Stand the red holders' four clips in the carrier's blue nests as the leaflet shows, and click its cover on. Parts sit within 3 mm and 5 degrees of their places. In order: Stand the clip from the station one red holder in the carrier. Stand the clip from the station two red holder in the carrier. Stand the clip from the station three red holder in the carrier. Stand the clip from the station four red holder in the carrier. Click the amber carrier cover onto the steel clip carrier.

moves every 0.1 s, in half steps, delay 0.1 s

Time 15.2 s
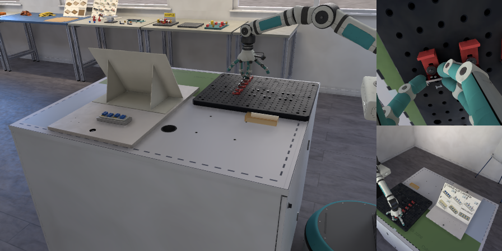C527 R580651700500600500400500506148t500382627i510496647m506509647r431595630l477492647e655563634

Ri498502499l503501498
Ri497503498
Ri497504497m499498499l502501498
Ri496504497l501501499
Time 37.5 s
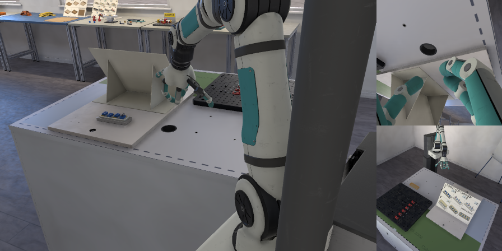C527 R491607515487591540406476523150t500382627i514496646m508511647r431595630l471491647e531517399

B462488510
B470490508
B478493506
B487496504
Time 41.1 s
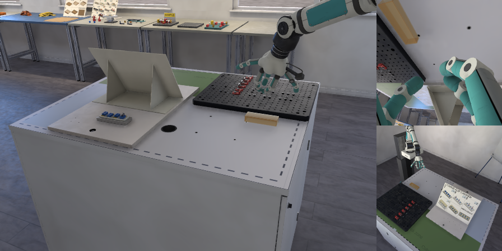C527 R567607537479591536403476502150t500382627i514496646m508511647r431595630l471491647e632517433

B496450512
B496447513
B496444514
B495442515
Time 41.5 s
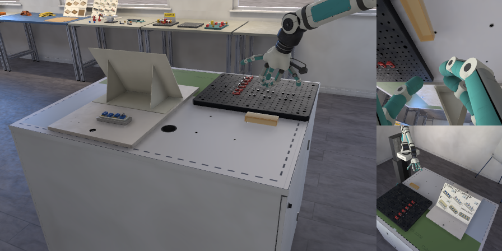C527 R574607552477591535403476498150t500382627i514496646m508511647r431595630l471491647e643517451

B495439515
B495437515
B495435516
B494434517
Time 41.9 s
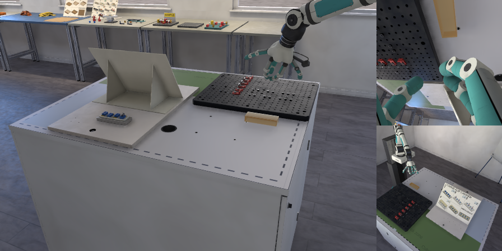C527 R582607571476591534403476494150t500382627i514496646m508511647r431595630l471491647e655517472

B494432517
B494431517
B495431517
B495430517
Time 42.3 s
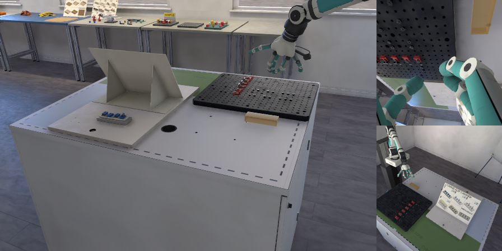C527 R589607592474591533404476489150t500382627i514496646m508511647r431595630l471491647e667517497

B495430517
B494430517
B494431517
B495432517
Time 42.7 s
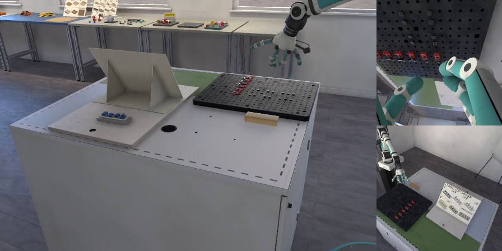C527 R596607614472591531404476484150t500382627i514496646m508511647r431595630l471491647e679517524

B495433517
B495435517
B495436516
B495438515
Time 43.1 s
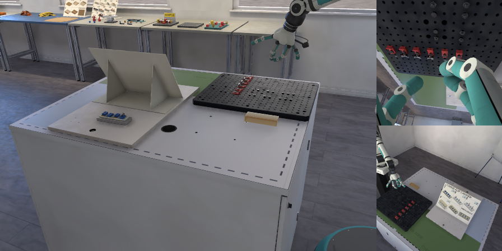C527 R600607636471591530405476479150t500382627i514496646m508511647r431595630l471491647e688517549

B495441514
B495443514
B495446514
B495449513
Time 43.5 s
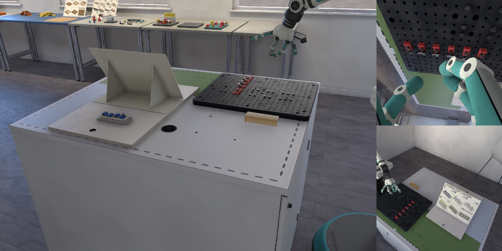C527 R604607655469591528406476475150t500382627i514496646m508511647r431595630l471491647e695517573

B496452512
B497456511
B497460510
B497464509
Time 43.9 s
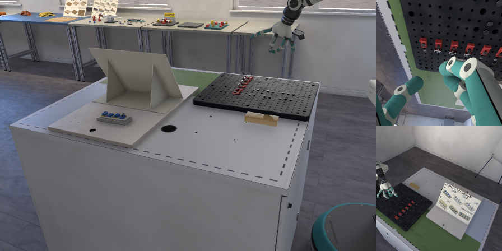C527 R606607671468591527407476471150t500382627i514496646m508511647r431595630l471491647e700517592

B497467508
B497471507
B497476506
B498481505
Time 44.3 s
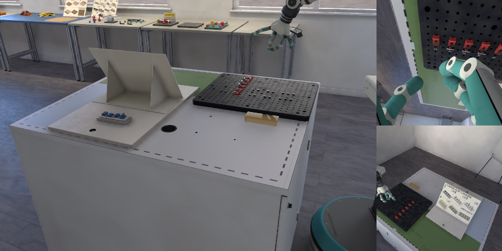C527 R607607682467591526408476469150t500382627i514496646m508511647r431595630l471491647e704517606

B499485504
B499489502
B499494501
hold
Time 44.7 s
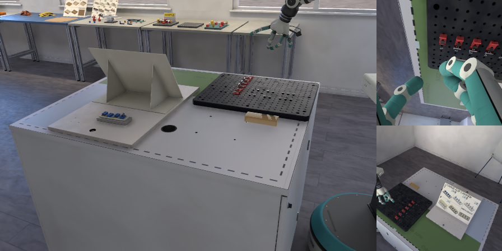C527 R608607687467591526408476468150t500382627i514496646m508511647r431595630l471491647e705517612

hold
hold
hold
hold
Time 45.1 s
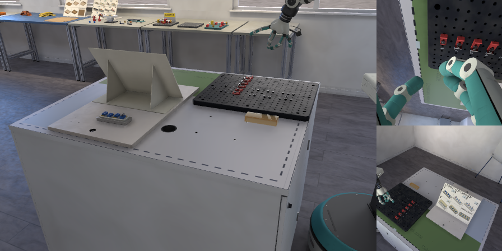C527 R608607687467591526408476468150t500382627i514496646m508511647r431595630l471491647e705517612

R489514500494504497500
R472532500490508493500
R458546502487512490500
R449554502486514489500
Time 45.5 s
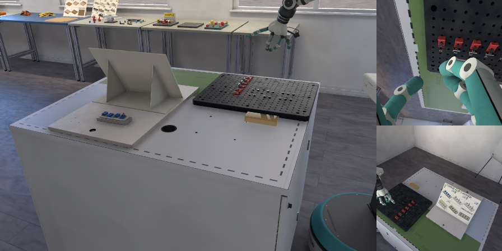C527 R605610687470593524407478471150t500382627i514496646m508511647r431595630l471491647e701519615

R442564501482518487500
R436572501479520484500
R434574501480520483500
R436572501483520483500
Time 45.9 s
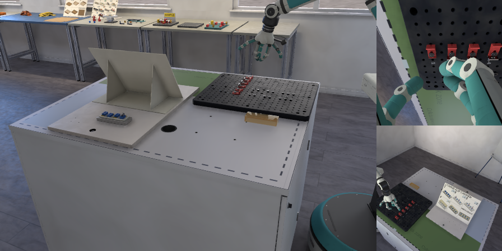C527 R593624687483598514402485486150t500382627i514496646m508511647r431595630l471491647e683530625

R445562501486518486500
R453552501489514489500
R465540501490512490500
R475532500493510493500
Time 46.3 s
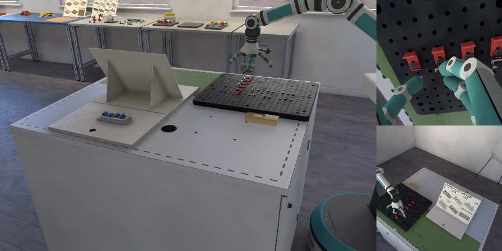C527 R580639687497600504400497501150t500382627i514496646m508511647r431595630l471491647e666549633

R486516500
R496504499500500500500
hold
R503498497500500500500
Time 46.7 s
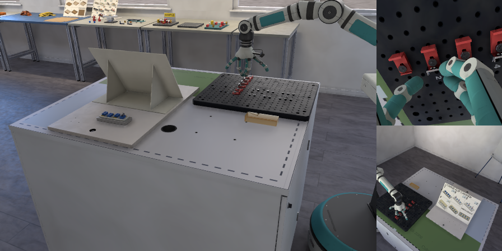C527 R576643687501600501400501505150t500382627i514496646m508511647r431595630l471491647e661558635

hold
hold
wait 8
R499512504
R497524508499502501500
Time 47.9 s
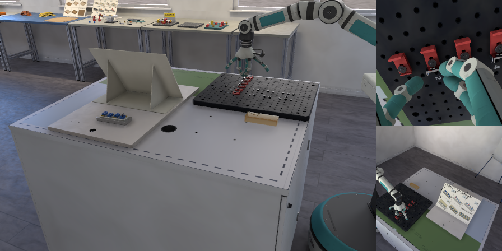C527 R576644687501600501400501505150t500382627i514496646m508511647r431595630l471491647e661558635

R498526507
R500518503
R501516499
R501512499
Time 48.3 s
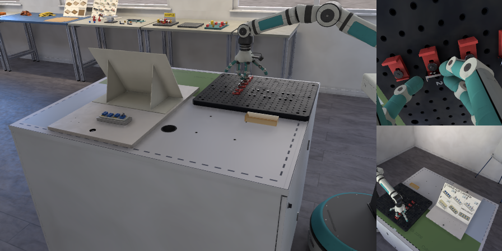C527 R575649688501600500400501506150t500382627i514496646m508511647r431595630l471491647e660561637

R501506499
hold
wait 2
Ri496501501m498497500l506502500
hold
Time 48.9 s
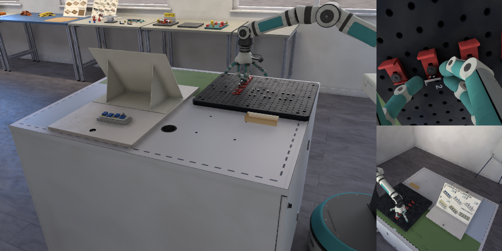C527 R575651688500600500400500506150t500382627i514496646m508511647r431595630l471491647e659562637

Ri496501500
hold
hold
Rl501500499
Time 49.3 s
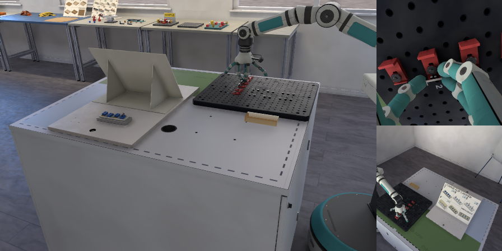C527 R575651688500600500400500506148t500382627i511496647m506509647r431595630l476492647e659562637

Ri498502499l502500499
Ri498503498
Ri497503498m499499499l503500499
Ri497503497m499498498
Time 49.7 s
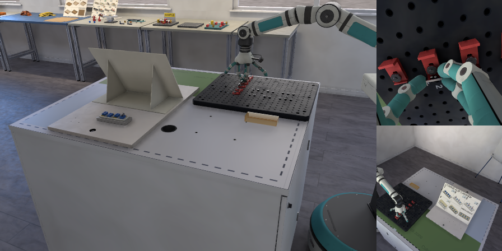C527 R575651688500600500400500506148t500382627i510497647m506509647r431595630l476492647e659562637

Ri497502498m498498498
Rm499497498
Ri497500499l504502498
Ri497499500m499496499
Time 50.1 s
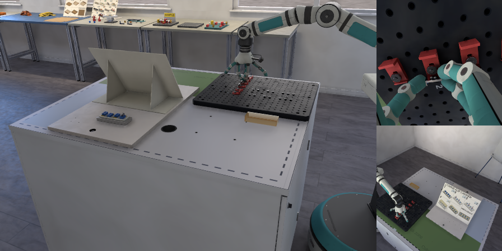C527 R575651688500600500400500506148t500382627i509498646m506509646r431595630l476492647e659562637

R503494500
R503490500
R503488500
R503486497
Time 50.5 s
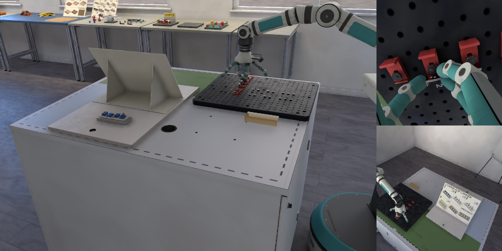C527 R575650689500600500400500506147t500382627i509496647m506508647r431595630l477493646e660562637

R501480499
R501476499
R501476499
R503480497
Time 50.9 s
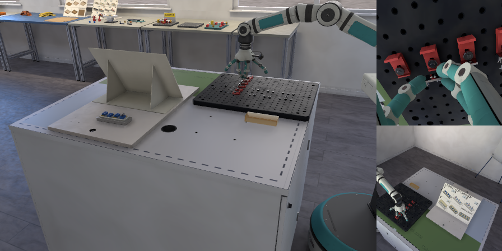C527 R575646688500600500400500506147t500382627i509496647m506507647r431595630l477493646e660560637

R501486499
hold
R503498500
hold
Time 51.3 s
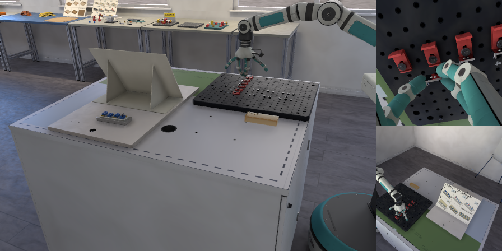C527 R575644688500600500400500506147t500382627i509496647m506507647r431595630l477493646e660560636

R504496499501500501500
R513484487503500506500
R526472475504500510500
R540462464507502513500
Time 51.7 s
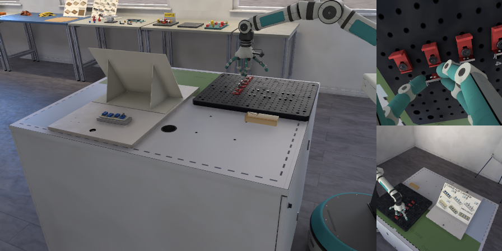C527 R576643688499600501400499506147t500382627i509496647m506507647r431595630l477493646e662556635

R547456457508502514500
R553448451508502517500
R557444447510502519500
R562442446511502520500
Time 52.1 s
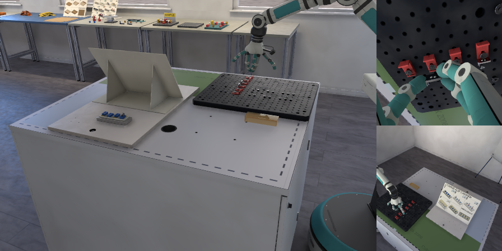C527 R585634679487599507401487507147t500382627i509496647m506507647r431595630l477493646e676536626

R564440443511502520500
R564440443511502520500
R563442441510500521500
R559446446508500520500
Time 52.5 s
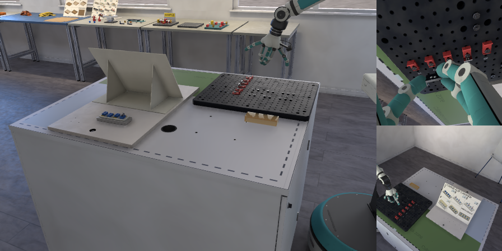C527 R598621667472595516405470507147t500382627i509496647m506507647r431595630l477493646e697519612

R554448453508502517500
R547456460507502513500
R537466467506500511500
R521480482
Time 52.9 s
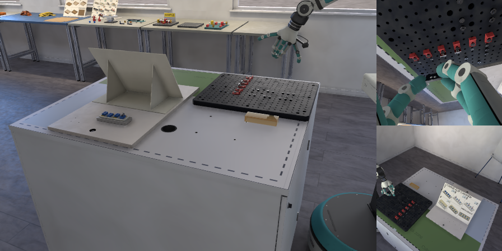C527 R610610656459588523410457505147t500382627i509496647m506507647r431595630l477493646e718513600

R509492494
hold
hold
hold
